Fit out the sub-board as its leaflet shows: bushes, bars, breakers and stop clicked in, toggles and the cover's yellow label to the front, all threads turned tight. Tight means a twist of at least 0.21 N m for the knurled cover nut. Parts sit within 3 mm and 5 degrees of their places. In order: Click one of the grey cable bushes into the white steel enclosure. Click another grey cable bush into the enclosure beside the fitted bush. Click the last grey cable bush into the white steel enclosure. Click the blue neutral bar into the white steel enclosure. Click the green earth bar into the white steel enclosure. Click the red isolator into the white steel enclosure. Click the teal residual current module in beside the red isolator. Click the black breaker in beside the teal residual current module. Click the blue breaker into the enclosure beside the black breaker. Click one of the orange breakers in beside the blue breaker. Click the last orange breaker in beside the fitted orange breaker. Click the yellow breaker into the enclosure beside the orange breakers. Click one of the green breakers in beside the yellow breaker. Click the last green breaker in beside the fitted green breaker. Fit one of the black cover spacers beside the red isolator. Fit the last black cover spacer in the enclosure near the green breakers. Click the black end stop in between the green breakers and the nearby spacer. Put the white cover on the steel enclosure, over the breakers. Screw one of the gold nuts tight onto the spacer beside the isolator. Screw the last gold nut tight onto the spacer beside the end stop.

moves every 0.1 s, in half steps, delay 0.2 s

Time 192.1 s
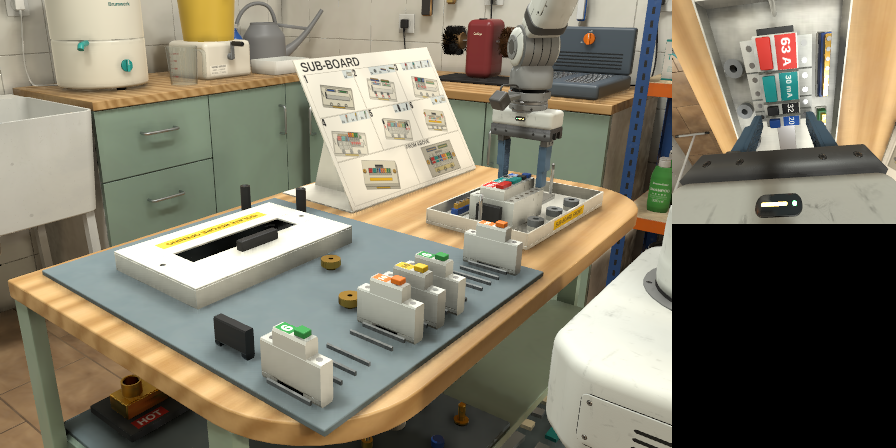C520 R576579522500600500427500568062e585456455

R469448446
R453470420
R444490407
R440496405
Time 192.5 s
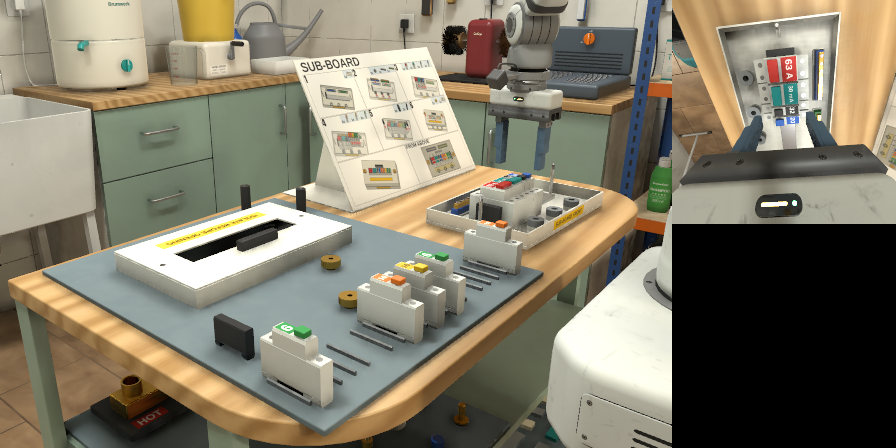C520 R573570516500600500427499568062e584450448

R441498403
R441500403
R441498403
R441498403500498500500
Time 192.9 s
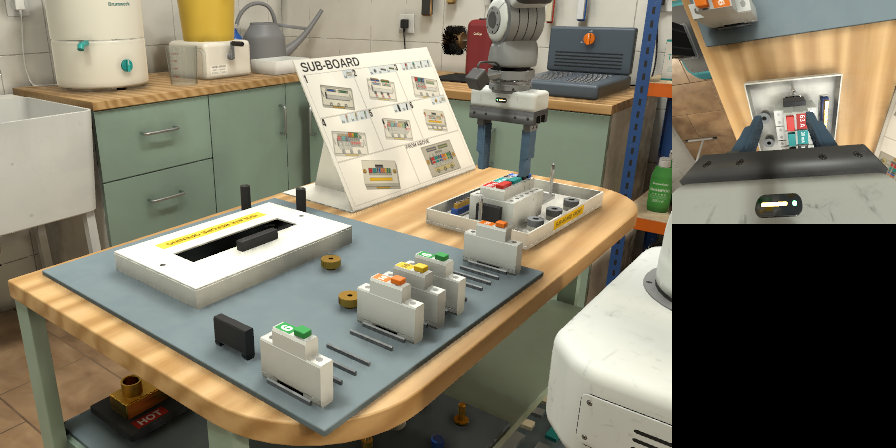C520 R559568493500600501427499568062e579441432

R442498401
R441500403
R440500405
R441500403
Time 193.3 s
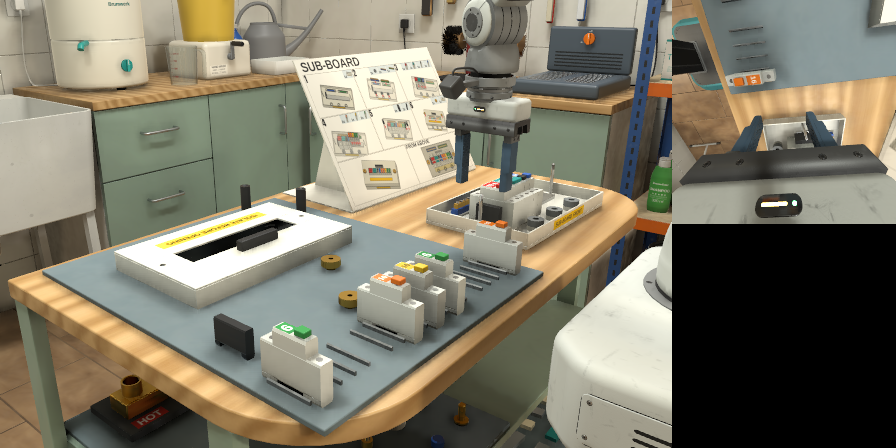C520 R547568472500600501426500567062e575437420

R439498402
R439498402
R438498404
R439500402497498501500
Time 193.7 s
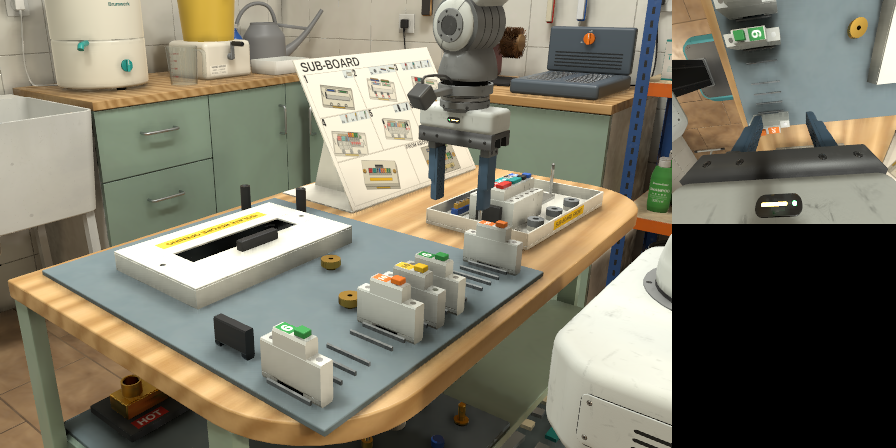C520 R534568451500600501426500567062e572435410

R439500402
R439500402
R442498406
R446498412
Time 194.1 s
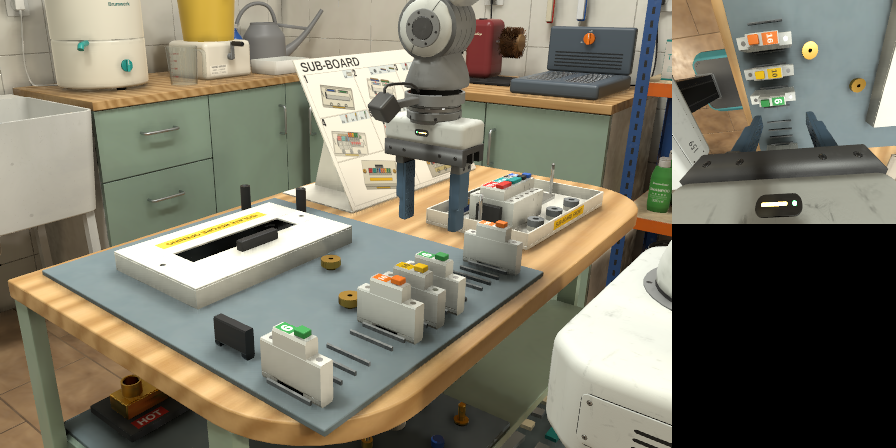C520 R523568432500600501426500567062e570435404

R458504432
R473514460
R488516485
R496510496
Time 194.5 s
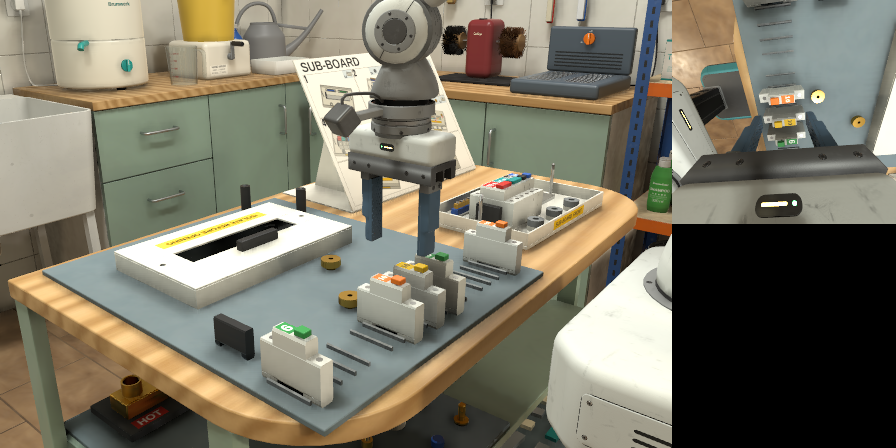C520 R512569413500600501426500567062e564436398

hold
hold
hold
hold
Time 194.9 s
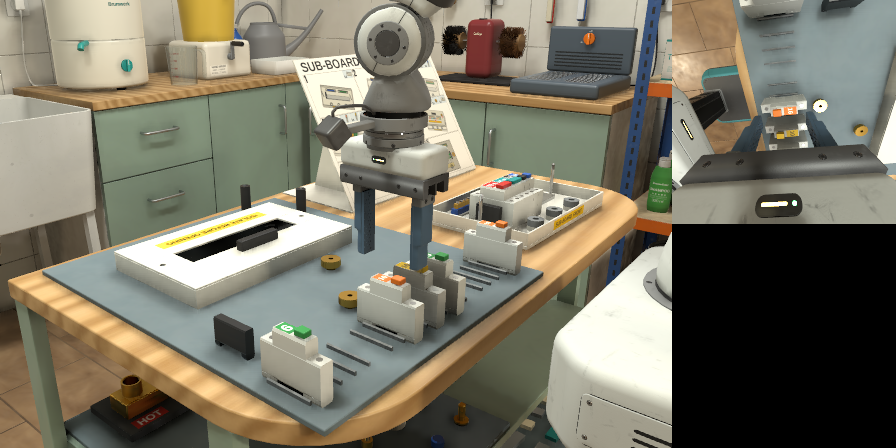C520 R511570412500600500426500567062e562436398

R502510501500498500500
R501524503
R501536503500498500500
R502540501500498500500
R502536501
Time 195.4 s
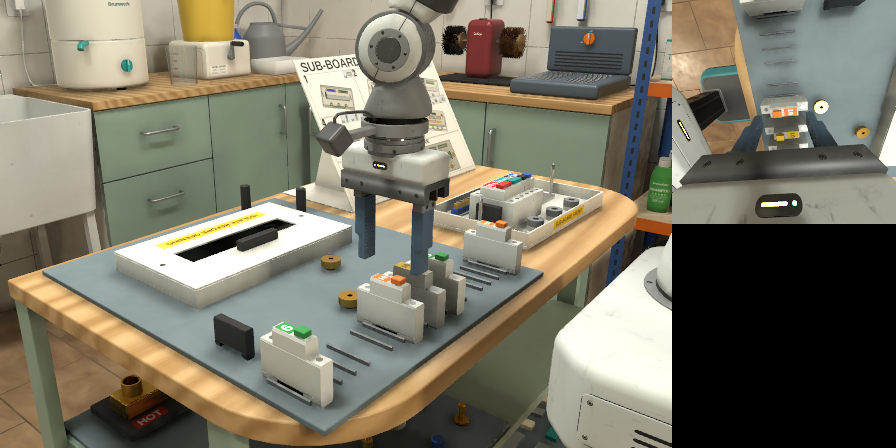C520 R511574412500600500425500566062e558438399

R500526500
R500512500
hold
hold
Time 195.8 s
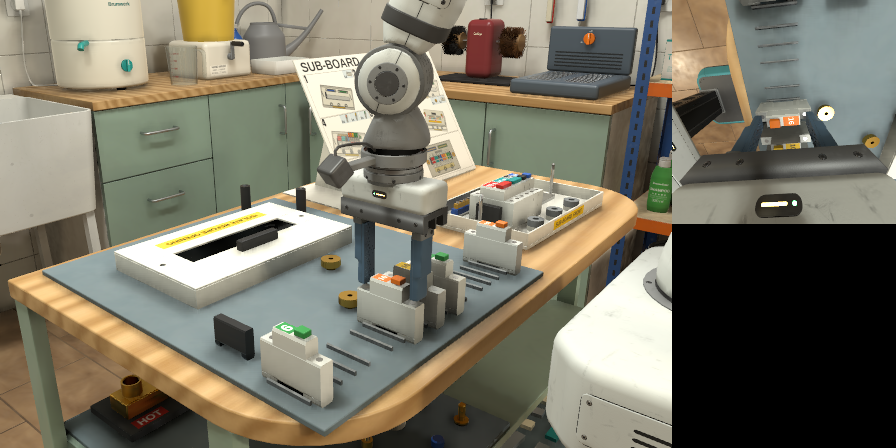C520 R512581413500600500424500565062e553440401

hold
R500500500500500500460
R500500500500500500460
R500500500500500500460
R500500500500500500460
